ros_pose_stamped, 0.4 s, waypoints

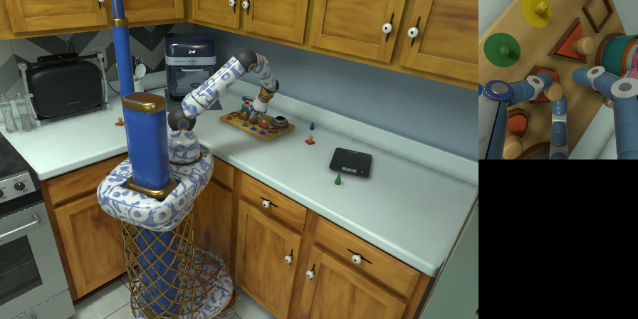R 595 -107 69, 36 45 -82, 93 -14 33, 26, tips 0 -16 146, 23 13 147, -17 12 149. Base. Camera -1049 -700 795, 81 32 -50, 40 -92 4
pose: {position: {x: 0.5949, y: -0.1070, z: 0.0688}, orientation: {x: -0.694, y: -0.655, z: -0.296, w: 0.042}}
gripper: {position: 0.0262}
thumb: {thumb_x: 0.0000, thumb_y: -0.0162, thumb_z: 0.1463}
index: {index_x: 0.0228, index_y: 0.0130, index_z: 0.1469}
middle: {middle_x: -0.0173, middle_y: 0.0116, middle_z: 0.1487}
base: {forward: 0.0000, left: 0.0000, turn_left: 0.000}

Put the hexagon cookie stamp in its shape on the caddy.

pose: {position: {x: 0.5949, y: -0.1070, z: 0.0685}, orientation: {x: -0.692, y: -0.655, z: -0.301, w: 0.039}}
gripper: {position: 0.0268}
thumb: {thumb_x: 0.0000, thumb_y: -0.0192, thumb_z: 0.1453}
index: {index_x: 0.0230, index_y: 0.0131, index_z: 0.1469}
middle: {middle_x: -0.0203, middle_y: 0.0136, middle_z: 0.1487}
base: {forward: 0.0000, left: 0.0000, turn_left: 0.001}
